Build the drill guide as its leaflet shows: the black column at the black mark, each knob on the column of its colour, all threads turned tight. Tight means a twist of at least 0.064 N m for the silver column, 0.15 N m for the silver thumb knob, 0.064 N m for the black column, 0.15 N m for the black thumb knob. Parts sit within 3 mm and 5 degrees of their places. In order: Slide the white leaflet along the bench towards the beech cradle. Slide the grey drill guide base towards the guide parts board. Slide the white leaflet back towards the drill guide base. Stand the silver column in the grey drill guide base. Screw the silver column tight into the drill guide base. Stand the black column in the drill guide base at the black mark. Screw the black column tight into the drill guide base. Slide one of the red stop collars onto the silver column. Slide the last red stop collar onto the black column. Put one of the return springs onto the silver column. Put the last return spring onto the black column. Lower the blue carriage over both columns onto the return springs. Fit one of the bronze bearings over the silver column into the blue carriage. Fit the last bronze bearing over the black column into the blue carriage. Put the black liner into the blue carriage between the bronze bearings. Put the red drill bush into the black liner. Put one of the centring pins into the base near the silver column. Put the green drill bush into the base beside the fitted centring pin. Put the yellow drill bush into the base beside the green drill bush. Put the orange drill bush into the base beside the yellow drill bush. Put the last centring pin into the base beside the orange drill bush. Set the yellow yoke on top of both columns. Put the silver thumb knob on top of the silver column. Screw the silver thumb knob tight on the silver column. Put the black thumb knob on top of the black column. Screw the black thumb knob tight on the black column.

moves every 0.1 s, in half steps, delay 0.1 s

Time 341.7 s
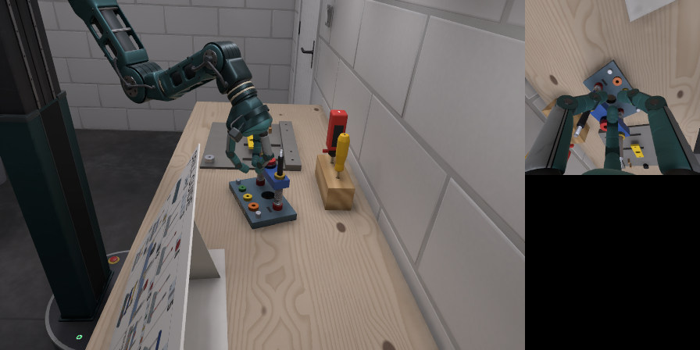C530 R499598426509600503428504569018t500483652i515509652m485509652e428565469

hold
Rt500499501m499500501
Rt500490504i509505504m491505504
Rt500469506i527516506m473516506
Rt500452503i546526503m455526503
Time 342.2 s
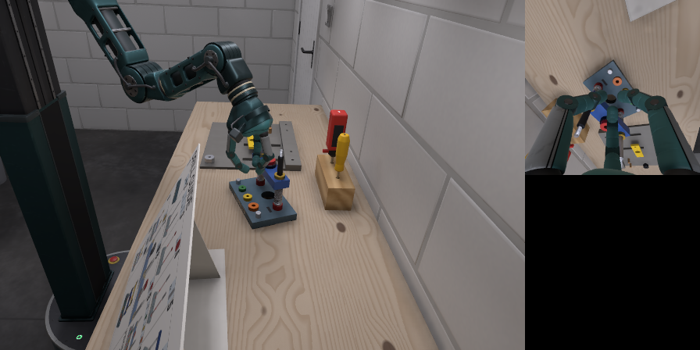C530 R499598426509600504428504569029t500477655i519511654m480511654e429564468

Rt500445497i548528497m452528497
Rt500464495i535520494m465520494
Rt500479495
hold
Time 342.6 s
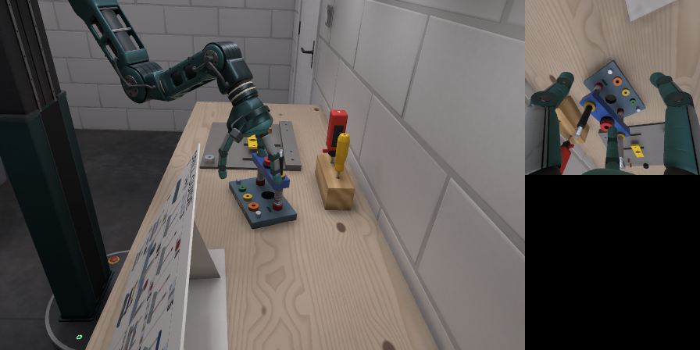C530 R499598426509600504428504569138t500422655i567538655m434538655e429564468

Ri502501499
hold
R500498500t500507500i498499500m502499500
R500484502t500514500i493496500m507496500
